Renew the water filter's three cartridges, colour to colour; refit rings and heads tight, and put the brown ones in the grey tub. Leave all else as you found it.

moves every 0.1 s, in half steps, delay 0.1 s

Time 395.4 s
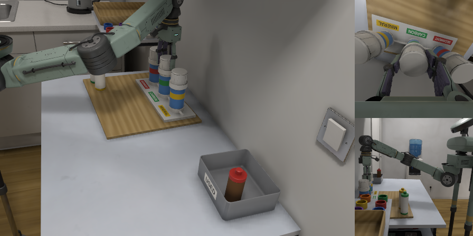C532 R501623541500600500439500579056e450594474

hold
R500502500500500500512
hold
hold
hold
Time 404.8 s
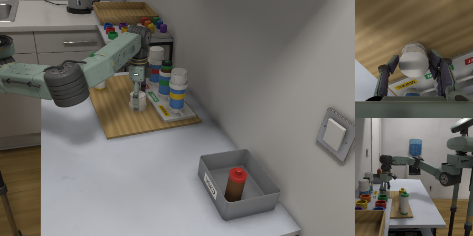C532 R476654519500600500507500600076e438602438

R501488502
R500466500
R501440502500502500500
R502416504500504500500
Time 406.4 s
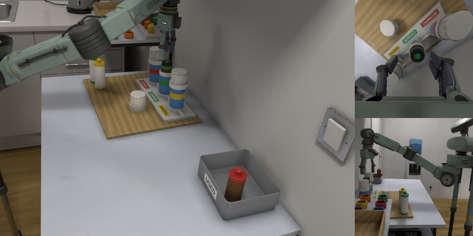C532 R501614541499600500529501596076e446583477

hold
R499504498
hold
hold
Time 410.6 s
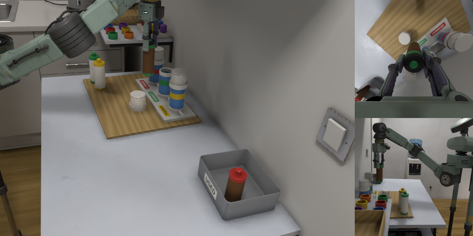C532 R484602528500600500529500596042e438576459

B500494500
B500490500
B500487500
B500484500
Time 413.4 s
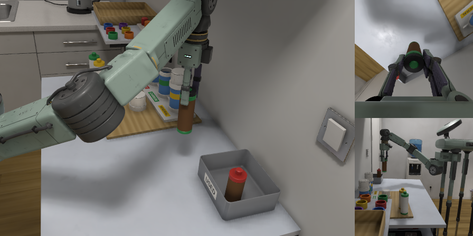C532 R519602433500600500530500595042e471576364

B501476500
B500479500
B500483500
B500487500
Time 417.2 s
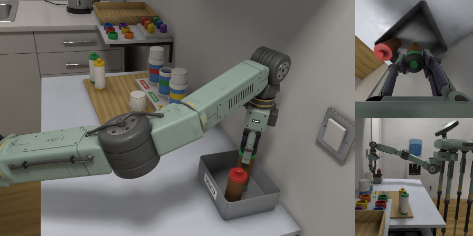C532 R559635417500600500529500596042e488595365

R498508501
hold
R500504500500500500500
hold
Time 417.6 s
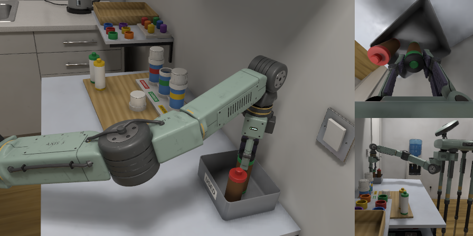C532 R559636417500600500530500596042e488595364

hold
R500504500500500500519
hold
hold
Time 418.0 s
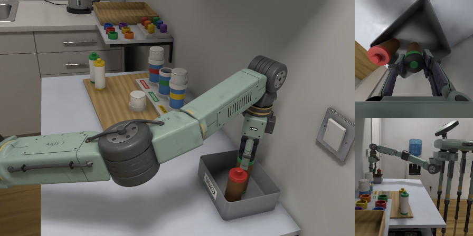C532 R559637417500600500530500596048e488596364

hold
hold
hold
R500496500
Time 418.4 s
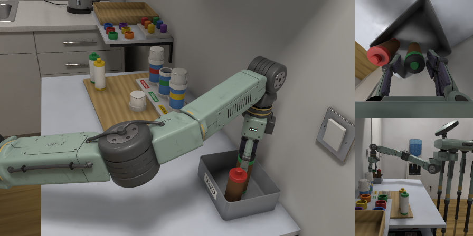C532 R559637417500600500530500596061e488596364

R500478500
R500462500
R500468500
R500486500
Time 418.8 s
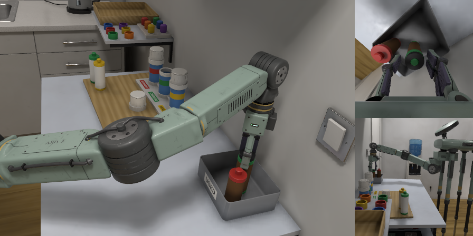C532 R559631417500600500530500596061e487593366

R500498500
hold
R500498500
hold
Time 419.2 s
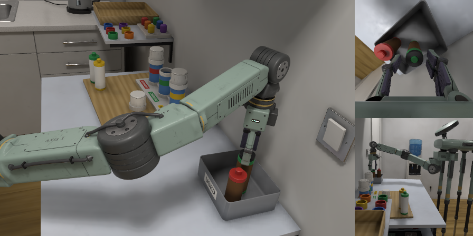C532 R559630417500600500530500596061e487593366

hold
hold
R500502500500500500470
hold
hold
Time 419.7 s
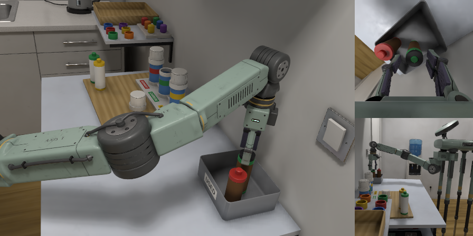C532 R559630417500600500530500596058e487593366

hold
hold
hold
hold
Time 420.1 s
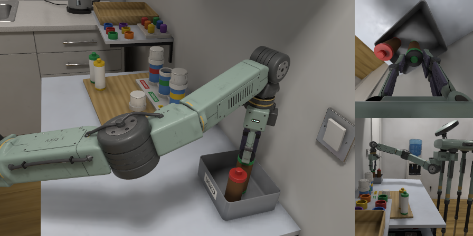C532 R559630417500600500530500596040e487593366

hold
R500488500
R498466501
R487454506
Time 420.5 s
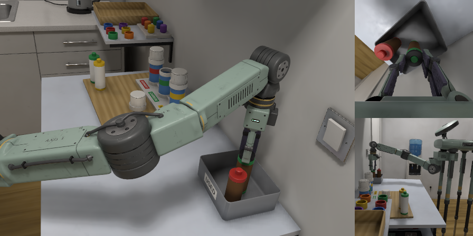C532 R559629417500600500530500595040e487591367

R469458513
R444470522
R419480535
R404490545
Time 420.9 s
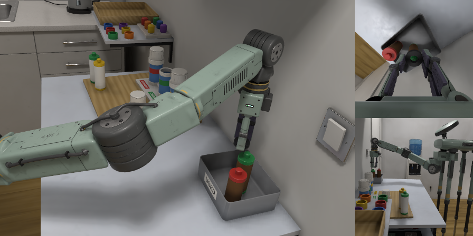C532 R550621420501600500530500596040e484587362

R399496550
R400498552
R403498553
R399500554e491482499
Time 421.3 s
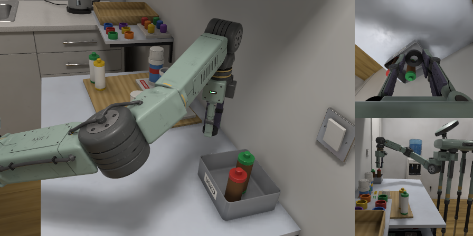C532 R528620431501600500530500596040e482584357

R397500555
R401500553
R404500554
R404502554
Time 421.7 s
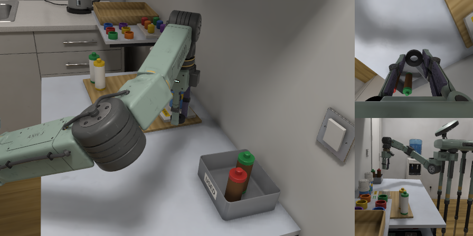C532 R506620442501600500530500596040e480580359

R401502553e514508533
R413504546501502502500e516514532
R436506534
R459504522
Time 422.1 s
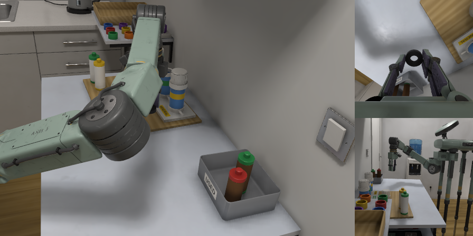C532 R487620453501600500530500595040e482581366

R484502509
hold
hold
hold
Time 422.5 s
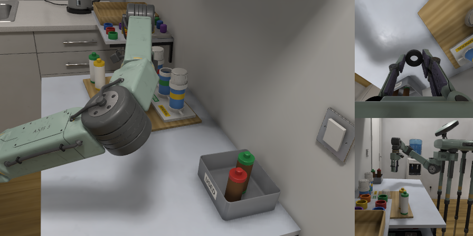C532 R483621454500600500530500595040e482580366

B500501500
B500504500
B500508500
B500512500
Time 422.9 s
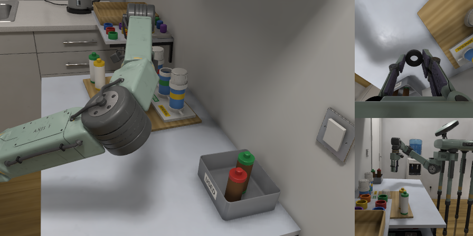C532 R483621456500600500530500595040e482580368

B500515500
B500519501
B499522501
B499526501
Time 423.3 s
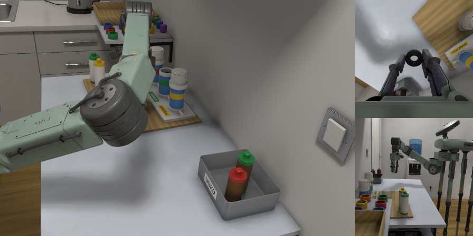C532 R480621464500600500530500595040e479580376

B500529500
B500532500
B500534501
B499537501
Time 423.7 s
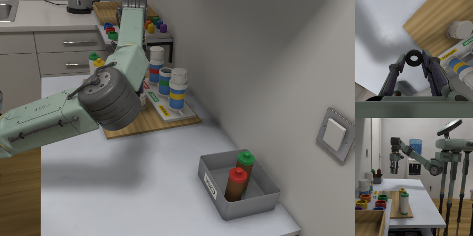C532 R475621479500600500530500595040e474580389

B499539501
B499540500
B500542501
B500543501
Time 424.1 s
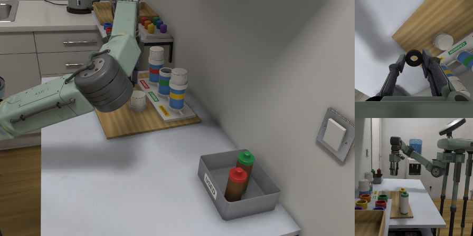C532 R469621496500600500530500595040e468580405

B499544501
B499545501
B499545501
B500544500
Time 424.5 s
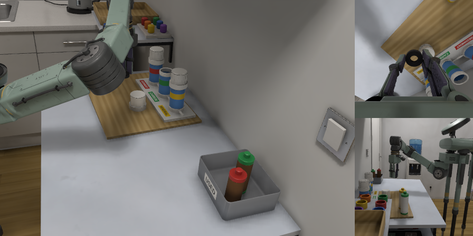C532 R462621512500600500530500596040e462580424

B500543500
B500542501
B499540501
B499539501
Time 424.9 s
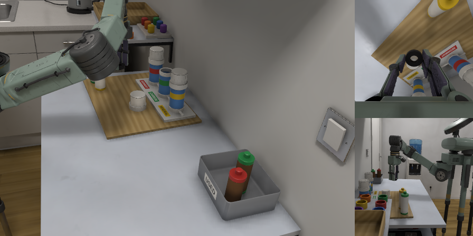C532 R455621532500600500529500596040e456580442

B499537501
B500535501
B500532500
B500529500
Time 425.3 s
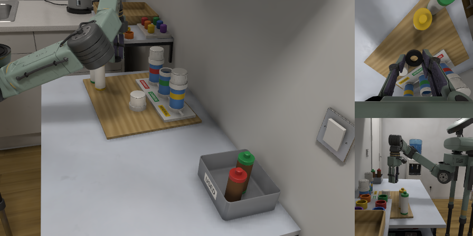C532 R450621546500600500529500596040e450580457

B499525501
B499522501
B500519500
B500516500
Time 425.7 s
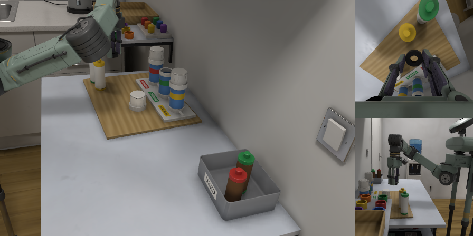C532 R446621555500600500529500596040e447580466

B500512500
B500508500
hold
hold
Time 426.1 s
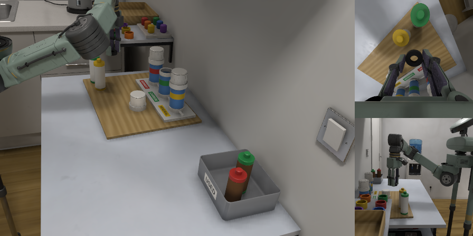C532 R445621558500600500529500596040e445580470

hold
hold
hold
R480500509
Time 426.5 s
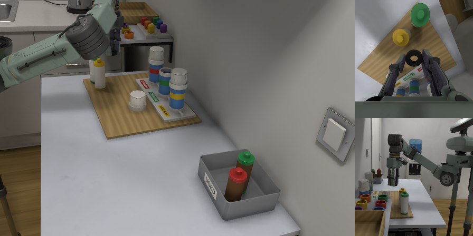C532 R446621558500600500529500596040e445580470

R458498518
R433494531e505498537
R419494539e511508552
R428498535e505502548
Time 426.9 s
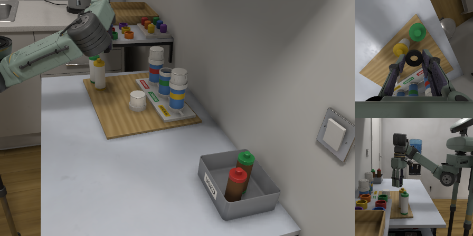C532 R430620565501600500529500596040e446580477

R447502525e500496535
R475504513
hold
R500504500
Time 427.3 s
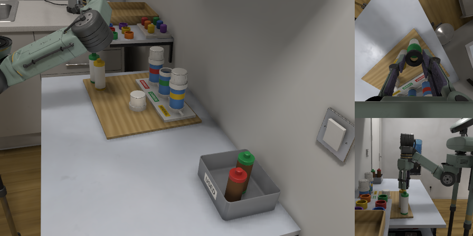C532 R426621567500600500529500596040e446580481

hold
hold
hold
R496510502
R493520503
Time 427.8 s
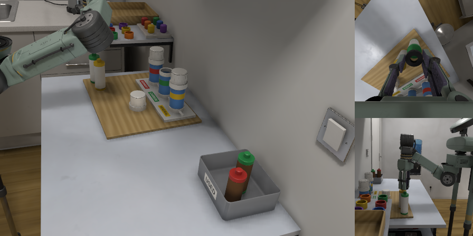C532 R425621567500600500529500596040e446580481

R494524502
R496522502
R500520500
R500520500
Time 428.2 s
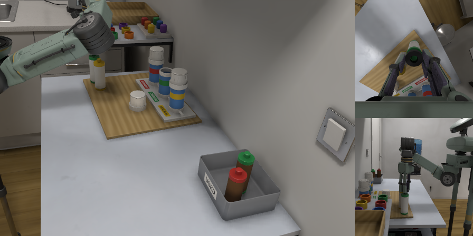C532 R424627567500600500529500596040e447582482

R500512500500502500500
hold
hold
R500500500500500500521
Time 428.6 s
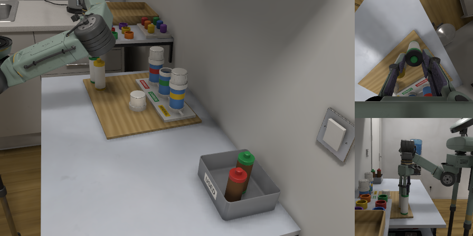C532 R424628567500600500530500595039e448582481

hold
hold
hold
hold
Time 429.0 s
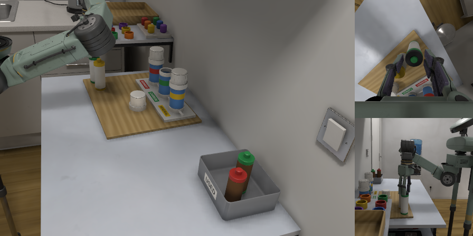C532 R424628567500600500530500595061e448582481

hold
R500502500
R500520500
R503536501
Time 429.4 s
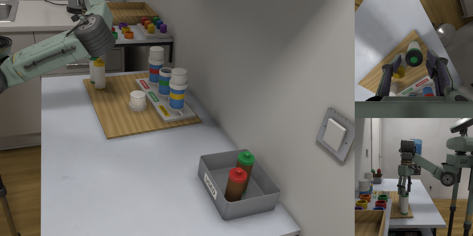C532 R424631567500600500530500595061e448583481

R503530501
R500514500
hold
R500500500
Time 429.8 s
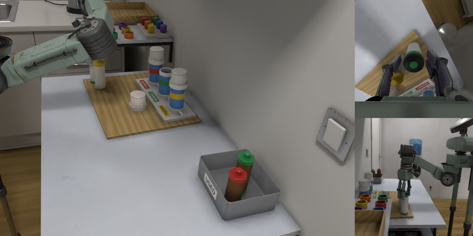C532 R425634568500600500530500595061e449585481

hold
hold
hold
R500500500500500500471
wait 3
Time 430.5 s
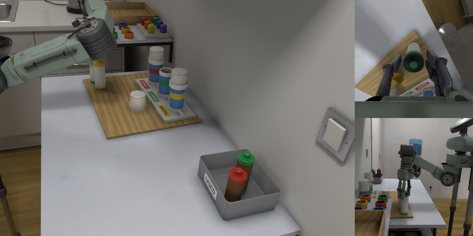C532 R425634568500600500530500595053e449585481

hold
hold
hold
hold
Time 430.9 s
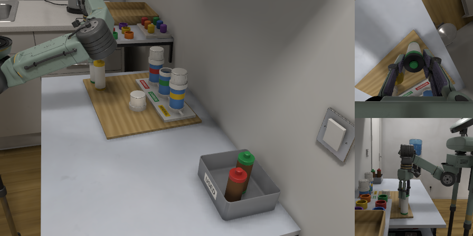C532 R425634568500600500530500595042e449585481

R500488500
R500466500
R504450500500496500500
R512446503500492500500
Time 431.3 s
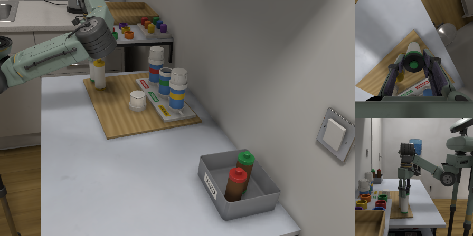C532 R425629568500600500530500596042e448583482

R532444504500486500500
R563442504500480500500
R581444496500476500500
R590450486500474500500
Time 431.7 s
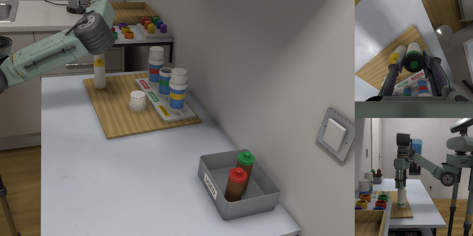C532 R437615568499600500515500599042e447582482

R591454474499472498500
R589458464499472498500
R588464458499474498500
R591468454499474498500
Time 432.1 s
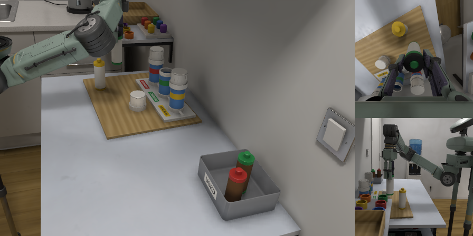C532 R454607562499600500497500600042e448583480

R592472452499474498500e496496480
R591476452499474498500e489482481
R592480452499474498500e487478486
R596486455499472498500e489482496
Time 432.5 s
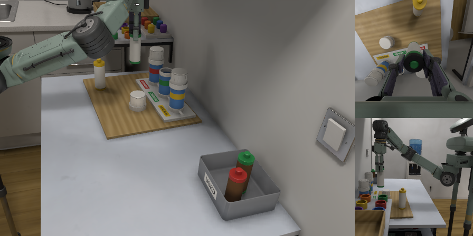C532 R474601552499600500477500597042e446581476

R596492461501474497500e496488511
R596496465501474497500e498492520
R585502470499476498500e498496527
R563508479499482498500
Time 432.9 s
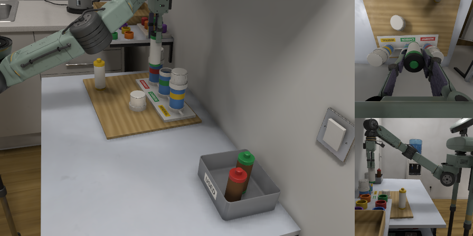C532 R495599543499600500458499591042e446579480

R537508491499490498500
R516508497
hold
hold
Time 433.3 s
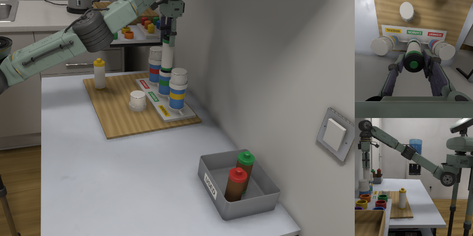C532 R502601541499600500452500588042e446580482

R500500500
hold
hold
R500504500
R500512500
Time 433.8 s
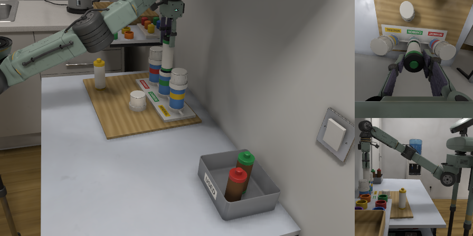C532 R502602541499600500452500588042e446580482

R500530500
R500546500
R500564500502500499500
R500574500
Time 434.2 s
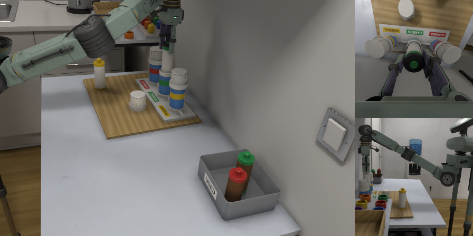C532 R502614541500600500452500588042e448585477

R499574498
R500566500
R500548500
R500526500
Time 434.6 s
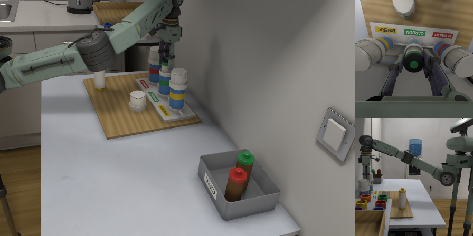C532 R502626541500600500452500588042e451592472

R500510500
hold
hold
R500502500500500500540
hold
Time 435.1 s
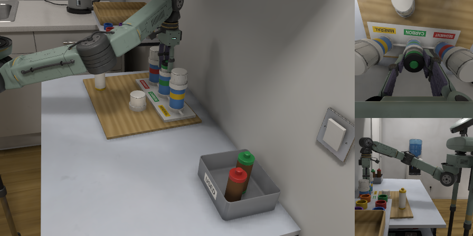C532 R502627541500600500453500588042e451592471

hold
hold
hold
R500500500
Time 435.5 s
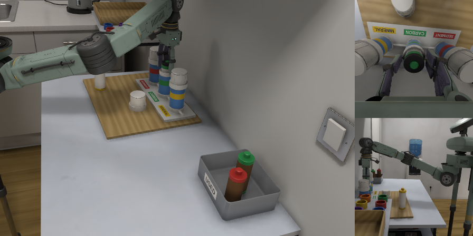C532 R502627541500600500453500588068e451593471

hold
hold
R500486500
R500462500
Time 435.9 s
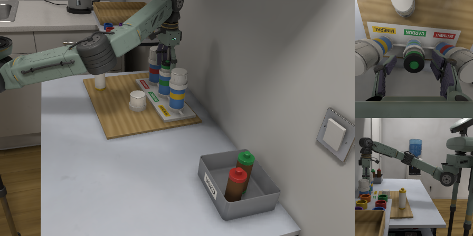C532 R502626541500600500453500588082e451592471

R497444499500498500500
R493442494
R480452478498494501500
R458466459498490501500
